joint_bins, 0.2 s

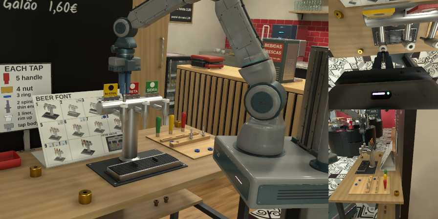R joints 35 24 3 98 -2 60 28, 483 -272 336, -1 0 -100, -86 -51 1, 10. Torso joints 565. Base. Camera 531 971 581, -15 -96 -24, -99 14 6

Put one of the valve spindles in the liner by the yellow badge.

128 128 128 128 128 127 128 0 128 128 128 128
